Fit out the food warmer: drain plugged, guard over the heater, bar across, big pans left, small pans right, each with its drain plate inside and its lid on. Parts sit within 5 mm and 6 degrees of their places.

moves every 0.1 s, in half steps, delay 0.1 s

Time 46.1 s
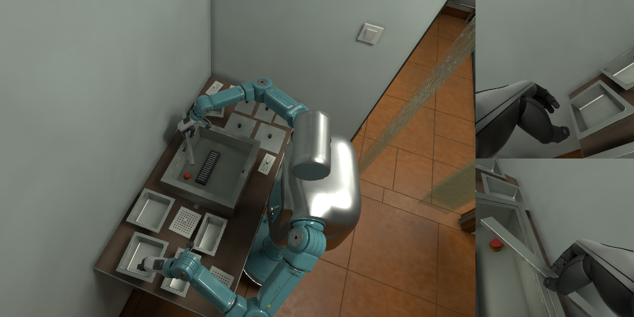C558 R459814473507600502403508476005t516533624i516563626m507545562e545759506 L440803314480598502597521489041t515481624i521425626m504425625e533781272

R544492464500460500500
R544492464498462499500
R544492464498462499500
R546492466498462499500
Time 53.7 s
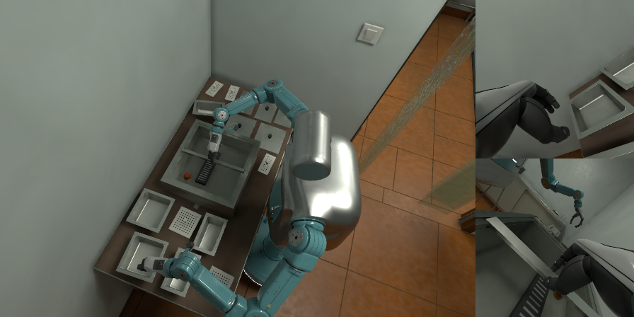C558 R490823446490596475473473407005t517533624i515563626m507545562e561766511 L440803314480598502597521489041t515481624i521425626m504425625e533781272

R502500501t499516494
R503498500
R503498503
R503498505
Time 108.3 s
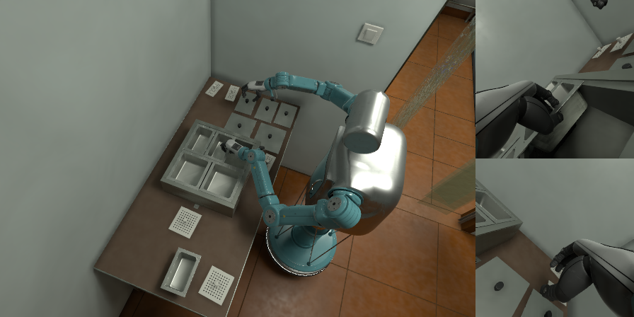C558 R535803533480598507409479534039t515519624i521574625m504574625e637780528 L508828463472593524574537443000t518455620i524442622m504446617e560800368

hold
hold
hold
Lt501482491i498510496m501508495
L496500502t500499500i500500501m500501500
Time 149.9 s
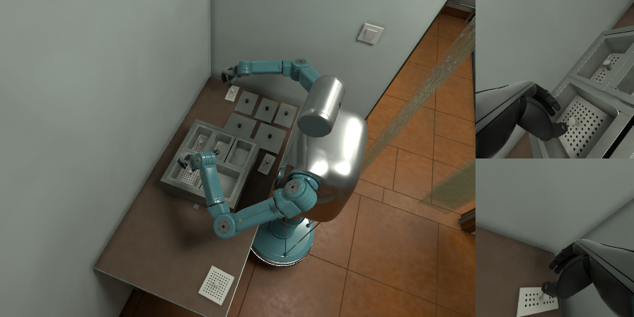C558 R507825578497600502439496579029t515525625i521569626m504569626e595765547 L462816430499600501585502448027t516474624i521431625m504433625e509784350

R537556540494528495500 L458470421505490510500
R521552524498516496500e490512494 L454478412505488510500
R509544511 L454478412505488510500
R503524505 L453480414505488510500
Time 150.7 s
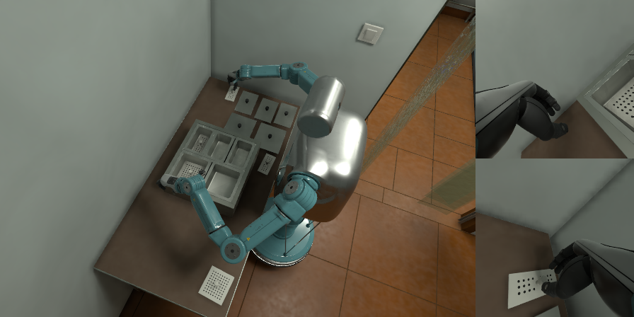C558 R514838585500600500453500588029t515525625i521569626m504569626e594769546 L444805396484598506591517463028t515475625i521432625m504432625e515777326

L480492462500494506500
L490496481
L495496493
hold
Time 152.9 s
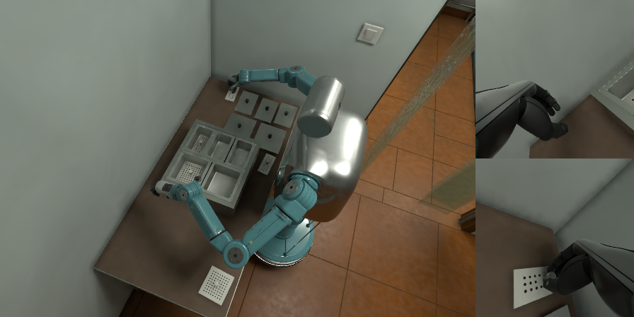C558 R514846585500600500453500588013t515531625i521558626m504559626e592772544 L440803389481598506592520466028t515475625i521432625m504432625e517773321

Rt500503499i500497499m500499499
Rt501509499i500494499m500499499
Rt501510498i500493499
Rt501510498m500498499
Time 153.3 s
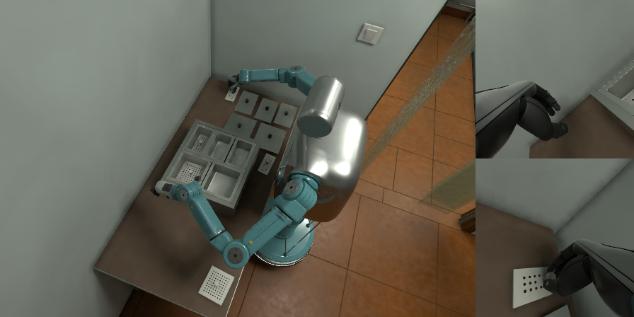C558 R514846585500600500453500588011t515531624i521558625m504557626e592772544 L440803389481598506592520466028t515475625i521432625m504432625e517773321

R500496500t501510497i499493498m501497498
R500472500
R500442500
R502414501
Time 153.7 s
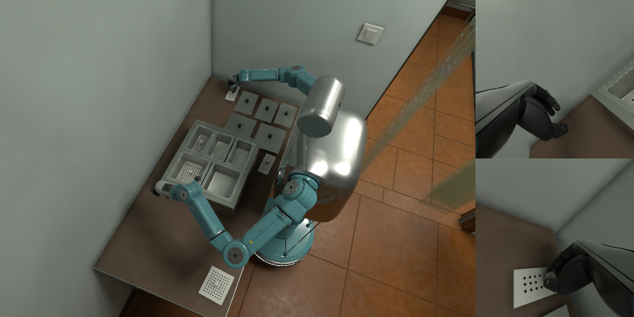C558 R514844585500600500453500588010t515532624i521557626m504557625e593772544 L440803389481598506592520466028t515475625i521432625m504432625e517773321

R500398503
R500394500
R500398500t501511497i499492497e515456516
R500414500t501512497i499491497
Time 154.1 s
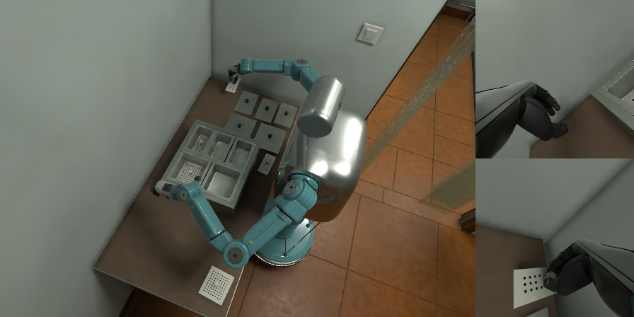C558 R514824586500600500453500588010t515532624i521557626m504557625e597764548 L440803389481598506592520466028t515475625i521432625m504432625e517773321

R500434500t501513496i499491496m500496498 L500500500
R500464500t500509497i500493497m500498499
R500488500
Rt501509498
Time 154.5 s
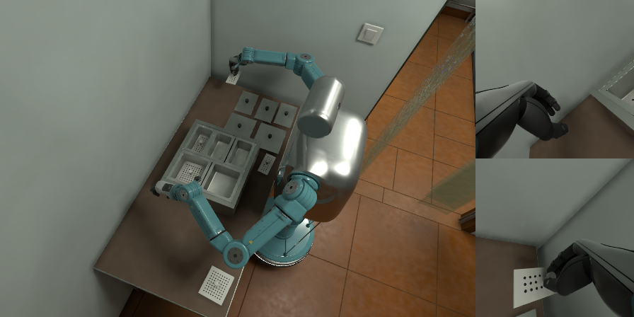C558 R514810586500600500453500588010t515532624i521557626m504557625e598758550 L440803389481598506592520466028t515475625i521432625m504432625e517774321

hold
hold
hold
hold
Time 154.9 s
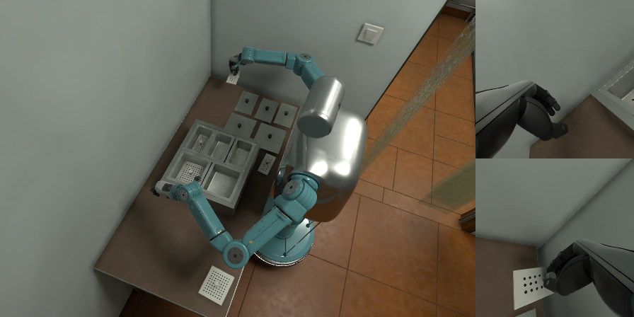C558 R514809586500600500453500588010t515532625i522557625m504557625e598758550 L440803389481598506592520466028t515475625i521432625m504432625e517774321

hold
R499500502
hold
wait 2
B497501500
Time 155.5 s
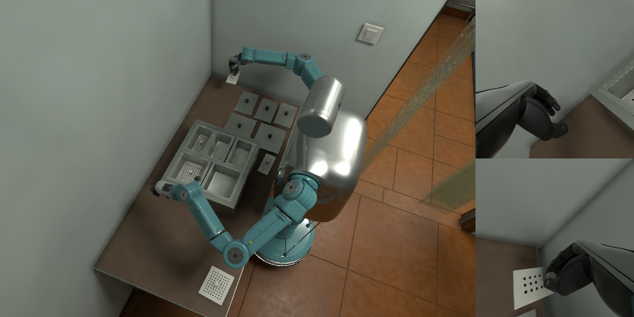C558 R514809586500600500453500588010t515532625i522557625m504557625e598758550 L440803389481598506592520466028t515475625i521432625m504432625e517774321

B488507500
L501500498502500501500 B476515500
B465523500
B456528501
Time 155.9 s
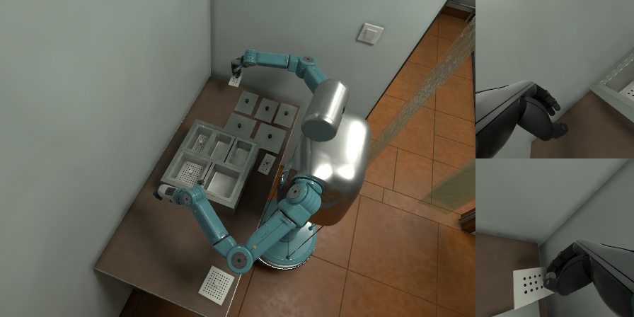C558 R519810580500600500453501588010t515532625i522557625m504557625e602758545 L445804383480598507592521466028t515475625i521432625m504432625e520774316

B452531501
R501500498 B452531500
B455528500
B462524500
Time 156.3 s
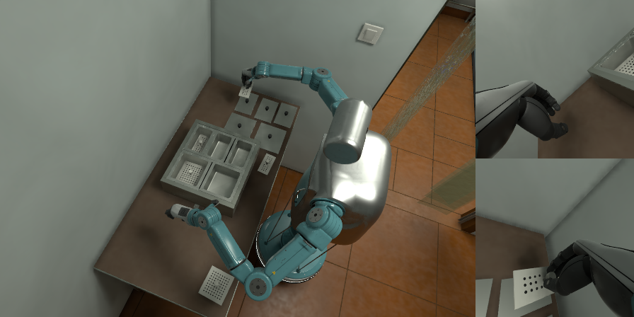C558 R534809559500600500453500588010t515532625i522557625m504557625e616758526 L460803362480598507592521466028t515475625i521432625m504432625e535774296

B472518500
B484510500
Rt503509498
hold
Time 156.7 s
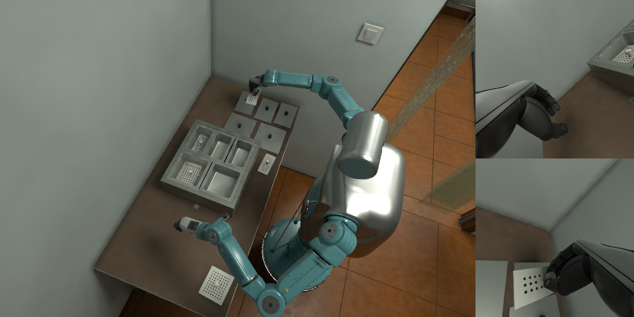C558 R542809548500600500453500588010t515532625i522557625m504557625e626758513 L468803351480598507592521466028t515475625i521432625m504432625e545774284

hold
hold
hold
hold
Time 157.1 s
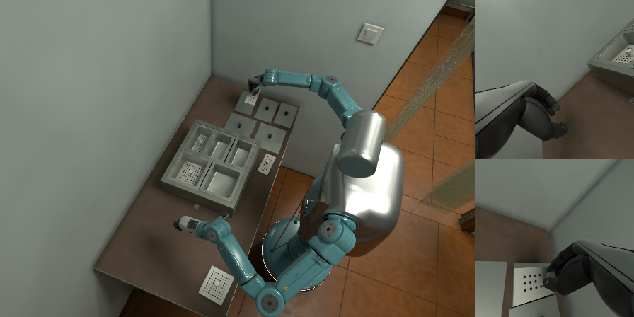C558 R541809549500600500453500588010t516532625i522557625m504557625e625758514 L467803352480598507592521466028t515475625i521432625m504432625e544774284

hold
R489498480
R477496456
R464494432
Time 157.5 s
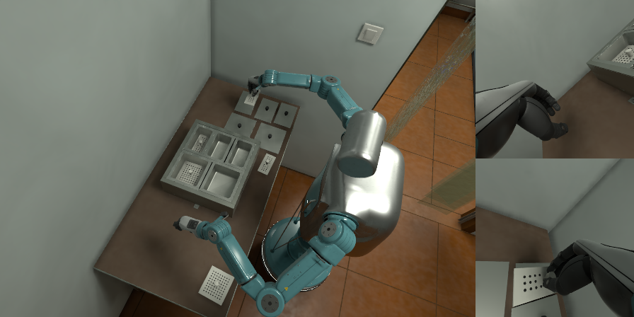C558 R540809546500600500453500588010t516532625i522557625m504557625e625758513 L467803352480598507592521466028t515475625i521432625m504432625e544774284

R456494419t500509498m500498500
R453494411502502501500
R453494408
R451494407e447508478
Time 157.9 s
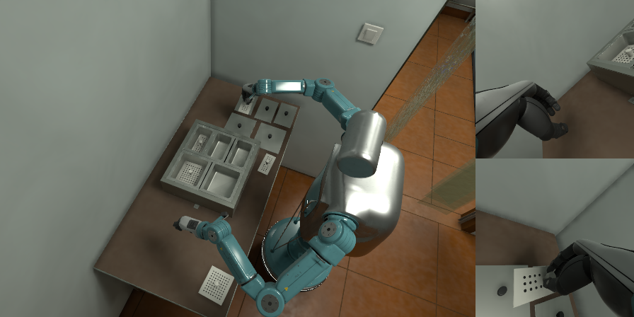C558 R531808529499600501454499589010t515532625i522557625m504557626e618761511 L467803352480598507592521466028t515475625i521432625m504432625e544774284

R451494407e443506474
R451492407500500500500e438504470
R451494407e438506465
R450492408e436506458
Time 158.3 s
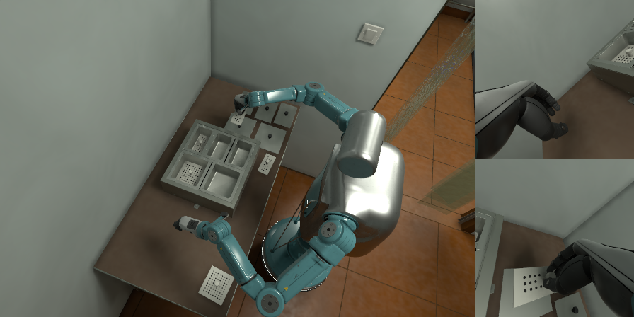C558 R521807509499600501454499589010t515532625i522557625m504557626e606762505 L467803352480598507592521466028t515475625i521432625m504432625e544774284

R451494407502500501500e434504453
R451494407
R451494407
R451494407500502500500
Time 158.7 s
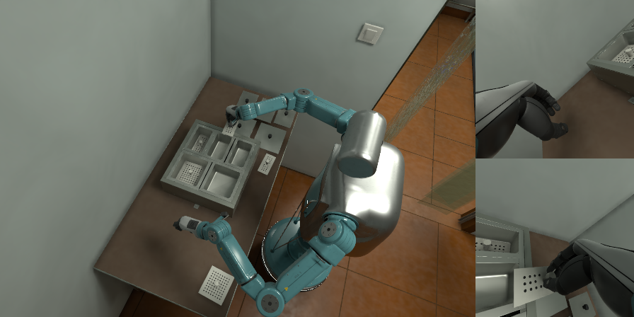C558 R510805489499600502454498589010t515532625i522557625m504557626e592763496 L467804352480598507592521466028t515475625i521432625m504432625e544774284

R451496410
R456506417500500503500t502510497i499492497m500498499
R464520432t502511497i499491497e461500445
R479532458t502512496m500497498
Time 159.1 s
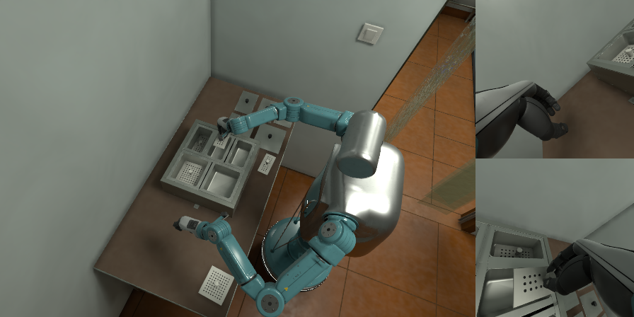C558 R500806471498600502455497589010t515532625i522557625m504557626e580764482 L467803352480598507592521466028t515475625i521432625m504432625e544774284

R490532481t501511497
R497524495500500500500t501509497i499492497m500498499
hold
hold
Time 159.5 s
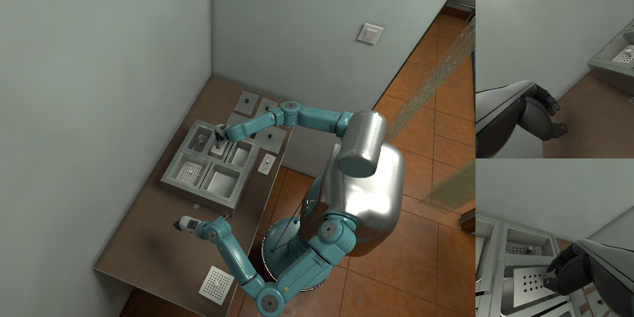C558 R498811467498600502455497589010t515532625i521557625m504557625e577765476 L467803352480598507592521466028t515475625i521432625m504432625e544774284

hold
R500522500502504501500
R497546500503506500500
R498562499503504500500
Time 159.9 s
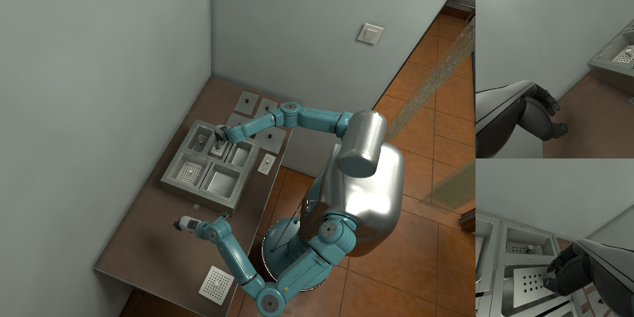C558 R498814467498600503456496590010t515532624i521557625m504557625e577766475 L467803352480598507592521466028t515475625i521432625m504432625e544774284

R500562500
R500554500
R500542500
R500532500
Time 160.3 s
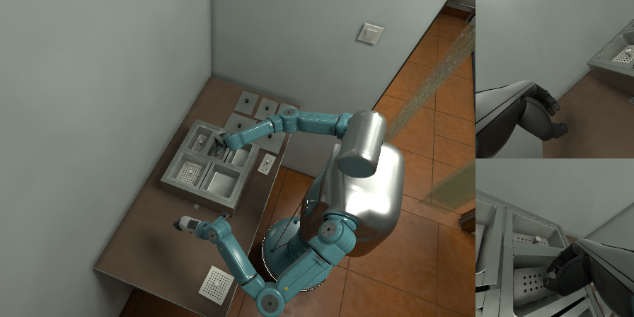C558 R498826467498600504457496590010t515532624i521557625m504557625e577772472 L467803352480598507592521466028t515475625i521432625m504432625e544774284

R500522500
R500512500
hold
hold
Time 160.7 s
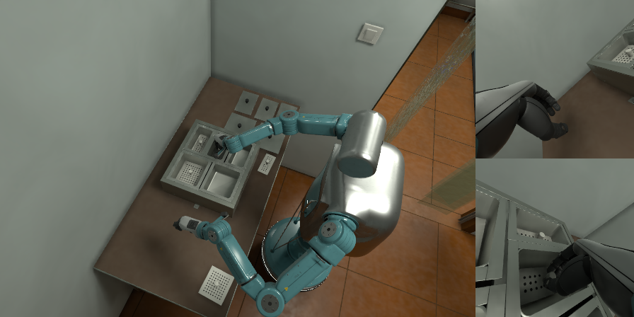C558 R498830467498600504457496590010t515532624i521557625m504557625e577774470 L467803352480598507592521466028t515475625i521432625m504432625e544774284

hold
Le503518508
Le508536518
Le510544525
Le510544528
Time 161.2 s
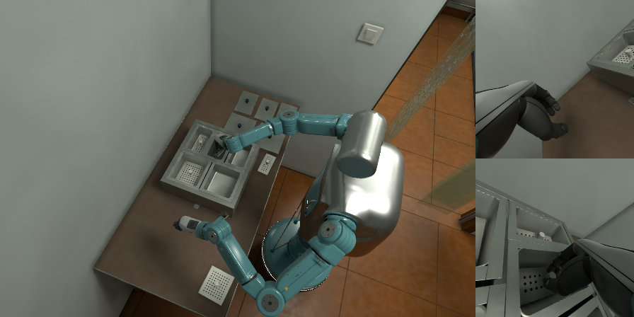C558 R498830467498600504457496590010t515532624i521557625m504557625e577774470 L467803352480598507592521466028t515475625i521432625m504432625e545777286

Le510542528
hold
hold
hold
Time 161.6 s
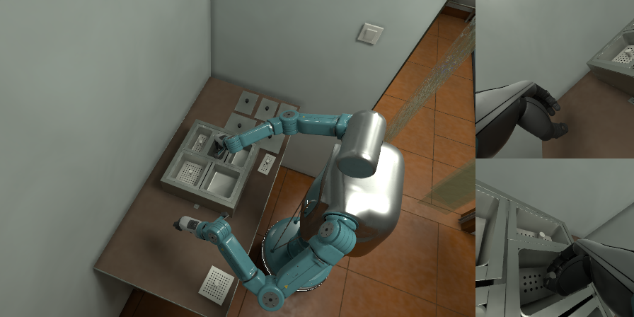C558 R498830467498600504457496590010t515532624i521557625m504557625e577774470 L467804352480598507592521466028t515475625i521432625m504432625e547785291

hold
R500502500t500504499i500496499m500499500 L513510482502504494500t500501500i500499500m500498500
R500504500t500501500i500500501m500499500 L527522460506508484500
Rt500499500i500501500m500501500 L537534439510514477500
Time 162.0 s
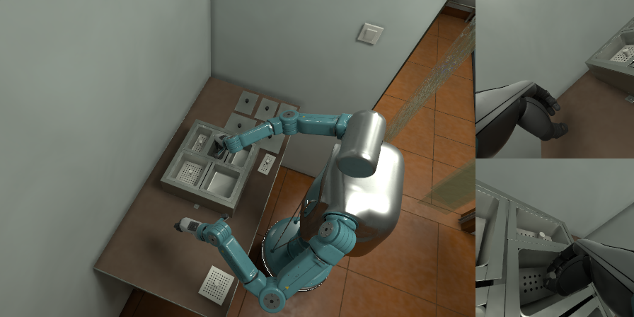C558 R498830467498600504457496590011t515532624i522557626m504557626e577774470 L469805350483598508592519464029t515475625i521431625m504431625e548784289

R500500500t500499500i500502500m500502500 L543542429512516471500e543478439
R500486500t500498500i500502499m500503500 L549546423512518471500e548476439
R500468500t500497500i500503500m500503500 L554546420510520477500e551472441
R500448500t500493500i500509500m500509500 L557546420503520487500
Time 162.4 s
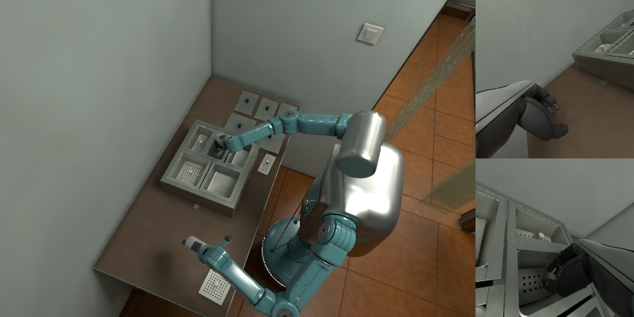C558 R498829467498600504457496590015t515530625i522560626m504560626e577774471 L480814335504598517589505454030t515476625i521431625m504430625e557780277

R502436501t500495500e497468519 L560548419495520496500
R508436512500494500500t500498500 L561548421485520505500
R518446529501486498500 L560548425480520511500e567470457
R532462549503476500500 L555554434480518514500
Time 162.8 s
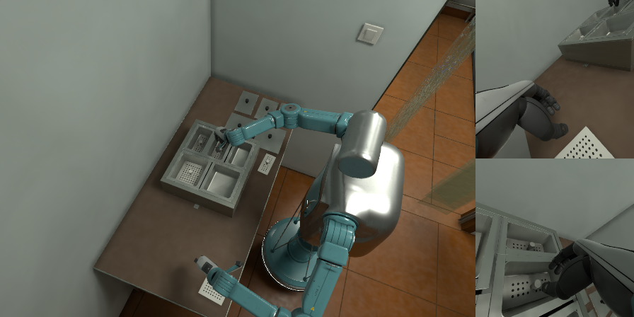C558 R499816469497600504454495589028t515525625i522568626m504568626e578768475 L492824318506599511581501442030t515476625i521431625m504430625e569772265

R543474564504468501500 L546560444482516511500
R549482569504464501500 L529558464488510505500
R547482570502462501500 L512548484
R547484570503464503500e589480578 L504528495
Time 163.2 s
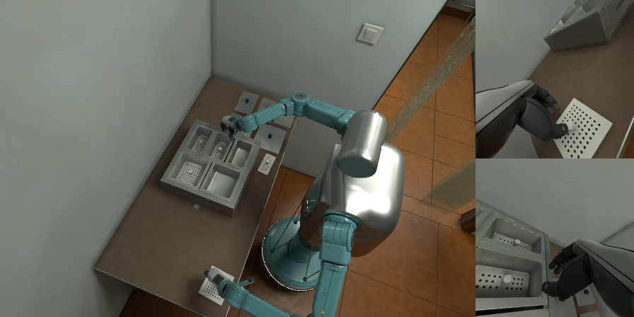C558 R508810482495600506435492576028t515525625i522568626m504568626e590766492 L500835308500600500575500434030t515476625i521431625m504430625e581773261

R549482572503464505500
R550482570503464508500
R549484569505464510500
R546484566505466510500
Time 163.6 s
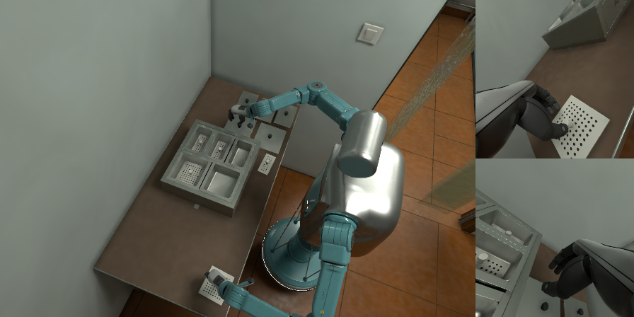C558 R518807497489599507418486555028t515525625i522568626m504568626e609762507 L500838307500600500575500434030t515476625i521431625m504430625e581774262

R542484558505470510500
R534488546503478508500
R522492533502484504500
R511496518502490501500
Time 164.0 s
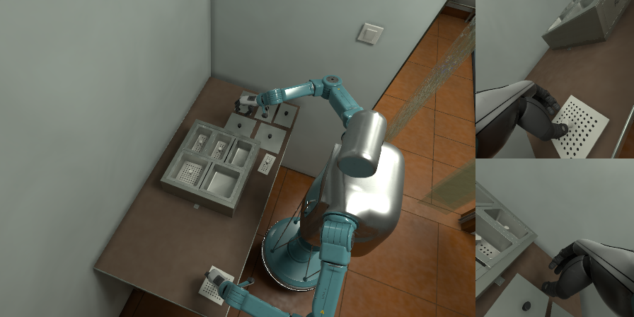C558 R526804508481598508410479537028t515525625i522568626m504568626e627758514 L500838307500600500575500434030t515476625i521431625m504430625e581774262

hold
hold
hold
L497520497
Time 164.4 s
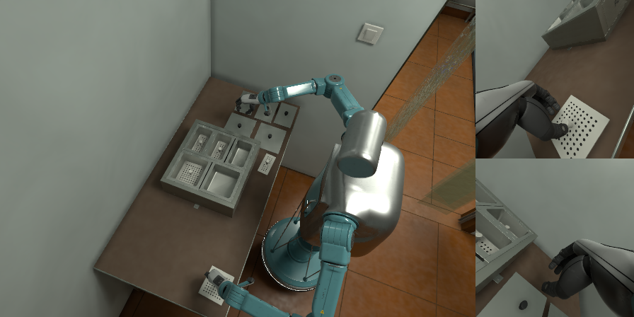C558 R527803510480598508409479535028t515525625i522568626m504568626e630757514 L500838307500600500575500434030t515476625i521431625m504430625e581774262

L497538495
L498540496
L498532499
L500518500
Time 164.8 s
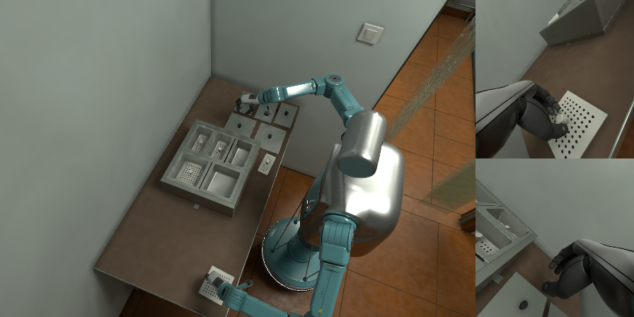C558 R527803510481598508409479535028t515525625i522568626m504568626e630757514 L500844307500600500575500434030t515476625i521431625m504430625e580777263

hold
L500500500
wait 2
Lt500494500i500504500m500504500
hold
Lt500494500i500504500m500504500
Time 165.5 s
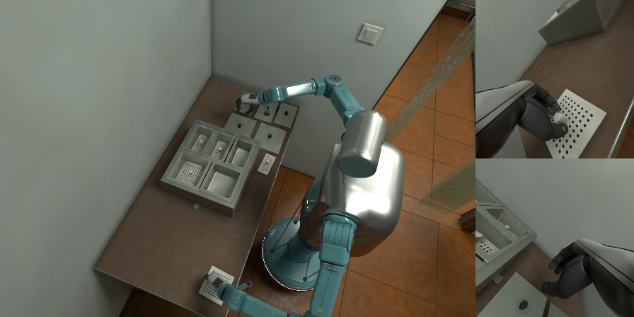C558 R527803510480598508409479535028t515525625i522568626m504568626e630757514 L500846307500600500575500434029t515475625i521431625m504431625e580778264

Lt500495500i500504500m500504500
Lt500496500i500504500m500504500
Lt500495500i500505500m500504500
Lt500495500i500505500m500504500
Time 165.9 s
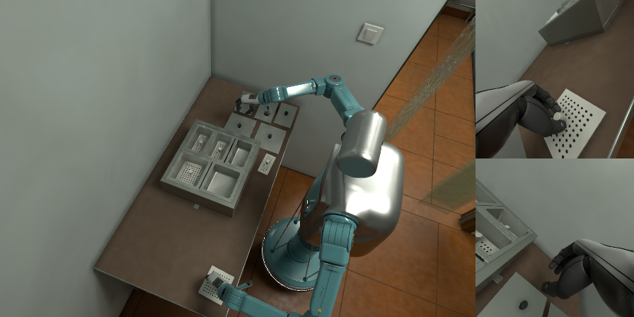C558 R527803510480598508409479535028t515525625i522568626m504568626e630757514 L500846307500600500575500434016t516468625i521437625m504437625e580778264

Lt499500500i501500500m500504501
Lm500504500
Li500499499m500505500
Lt500494498i499503499m500501499
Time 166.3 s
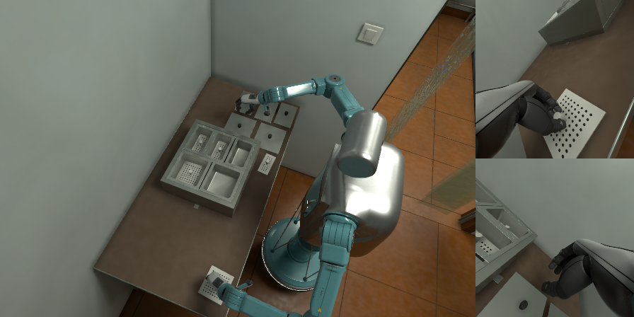C558 R527803510481598508409479535028t515525625i522568626m504568626e630757514 L500846307500600500575500434013t515468625i522438625m504441626e580778264

Lt501490497i499506499m501501499
hold
Lt501490498m500503499
L499488502i500505498
L500464503
L498438514i500506498
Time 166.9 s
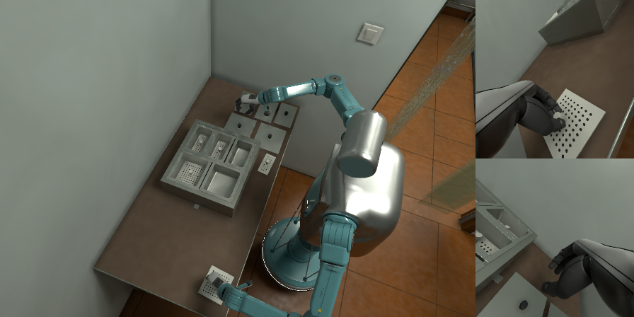C558 R527803510481598508409479535028t515525625i522568626m504568626e630757514 L500845307500600500575500434010t515465625i521439626m504441626e580777264

L498420533
L495420554500498500500t500490497i499507498
L492432576t501489496i499508498m501504498
L489448591500498500500t501488496
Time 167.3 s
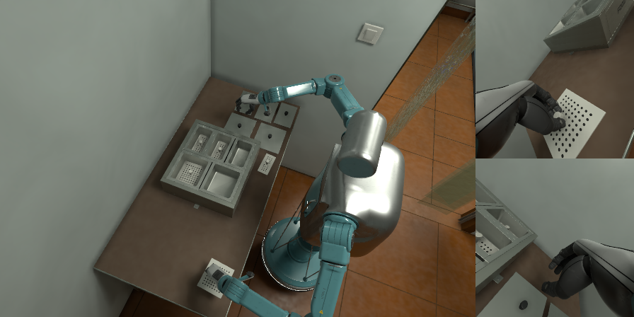C558 R527803510480598508409479535028t515525625i522568626m504568626e630757514 L499830313500600500576500435010t515465625i522439625m504441626e578771261

L488462599i499509497
L488470601502496501500
L490472606
L492470607
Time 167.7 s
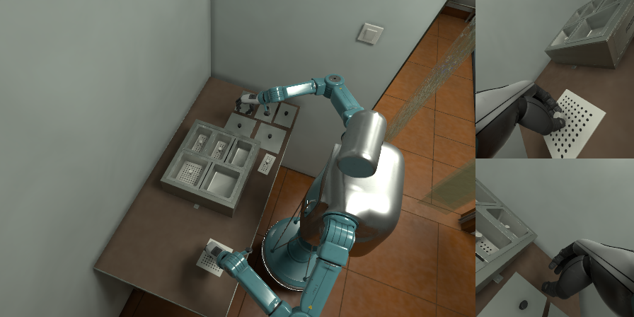C558 R527803510481598508409479535028t515525625i522568626m504568626e630757514 L497821333500600499577500436009t515465625i521439625m504441625e567775267

L492470607500498500500
L495470607
L499472605502498501500
L501472605503498500500
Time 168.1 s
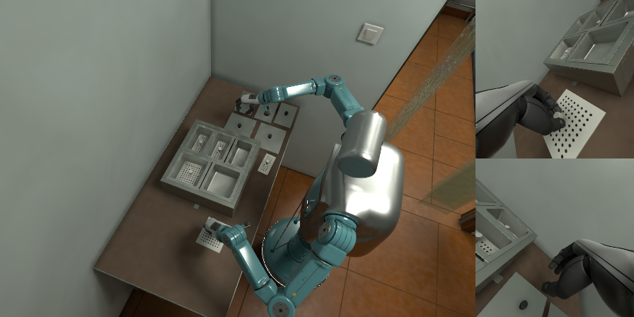C558 R527803510481598508409479535028t515525625i522568626m504568626e630757514 L495815356500600499578500437009t515465625i521439625m504441625e555786284

L504472605503498500500
L507470604502498501500
L510470604
L513470604500498500500
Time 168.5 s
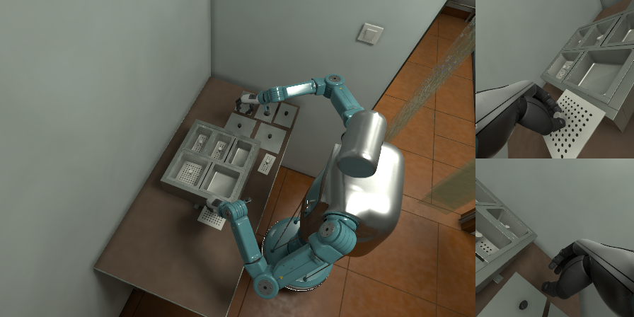C558 R527803510481598508409479535028t515525625i522568626m504568626e630757514 L496809378500600500579500439009t515465625i521439625m504441625e545790303

L514472603500496500500t501490497i500507498
L516472604t500492498i500506498m500503499
L516474604502498501500
L515492595502498501500
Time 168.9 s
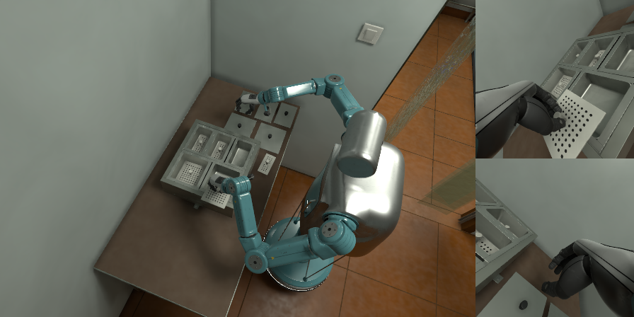C558 R527803510481598508409479535028t515525625i522568626m504568626e630757514 L499803400500600500580500440010t515465625i521439625m504441625e538790324

L511522579500498500500t501491497
L508542555500498500500t501490497i499507498
L503544527t501489496
L501534508t501488496i499508497m500504498
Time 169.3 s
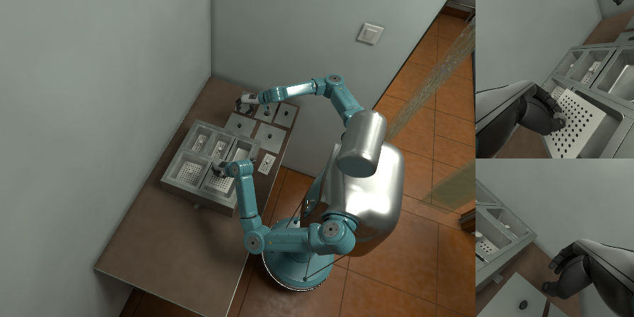C558 R527803510481598508409479535028t515525625i522568626m504568626e630757514 L501806417500600500581500442010t515465625i521440625m504441625e539789339

L500518500t501490497m500503498
Lt501492498i500506498m500503499
hold
hold
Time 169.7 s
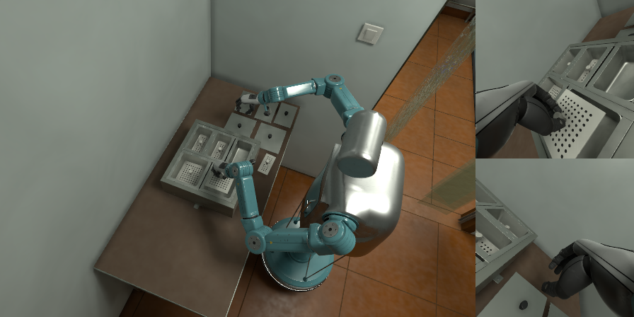C558 R527803510480598508409479535028t515525625i522568626m504568626e630757514 L501811418500600500581500442010t515465625i521440625m504441625e540791339

L503522500502498501500
L506546500502496501500
L506560500
L503562500
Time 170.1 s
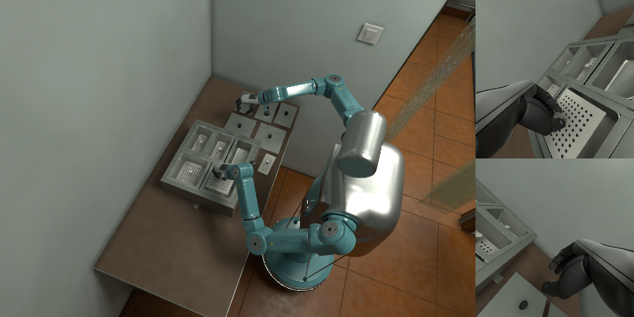C558 R527803510480598508409479535028t515525625i522568626m504568626e630757514 L502816418499600501582501443010t515466625i521440625m504442625e542793338

L500556500
L500544500
L500530500
L500524500
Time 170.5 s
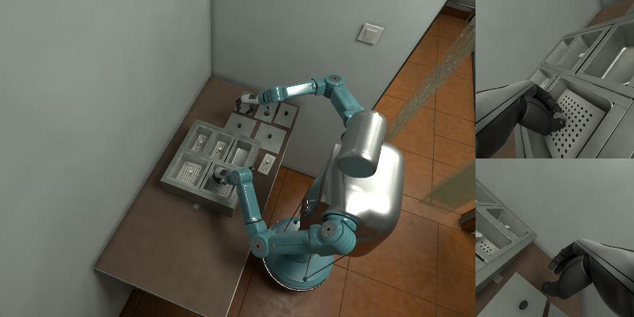C558 R527803510481598508409479535028t515525625i522568626m504568626e630757514 L502827418499600501582501443010t515466625i521440625m504442625e546797337

L500514500
hold
hold
R501474493t500499500i500501500m500501500 Lt500496499i500503499m500501499
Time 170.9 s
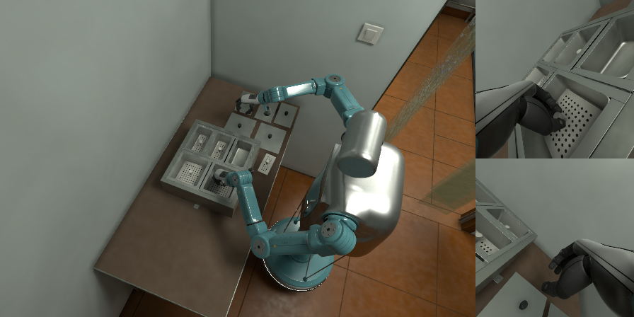C558 R527803510480598508409479535028t515525625i522568626m504568626e630757514 L502830418499600501582501443010t515466625i521440625m504442625e547798336

R500450482500498500500 L500502500t500501500i500501500m500501500
R499452465500486497500 Li500499500m500499500
R497468449500472494500 L500500500t500501500i500498500m500498500
R493482432500464494500e482484500 L500486500t500502500i500497500m500497500
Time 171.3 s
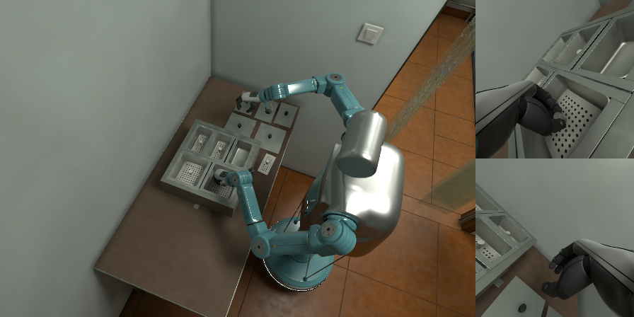C558 R527796506481598507407480531030t515524625i522569626m504569626e629755515 L502830418499600501582501443012t515467625i522439625m504441626e547798336

R490490420500462494500e476490497 L500468500t500503500i500497500m500497500
R491498416498462493500 L500448500t500508500i500493500m500492500
R494502415498462493500 L498438496t500506500i500495500
R502508422498462493500 L496436478501500498500i500497500
